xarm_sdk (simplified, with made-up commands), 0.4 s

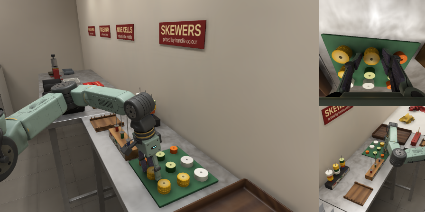R 654 -64 36, 17 1 -99, -3 100 0, 54. Camera 359 -573 489, 50 79 -35, 84 -54 0
arm.set_servo_cartesian([654.3, -64.1, 36.0, 179.9, 9.8, -178.3])
arm.set_gripper_position(386)

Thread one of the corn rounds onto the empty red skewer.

arm.set_servo_cartesian([654.2, -64.1, 36.1, 179.9, 9.8, -178.3])
arm.set_gripper_position(230)
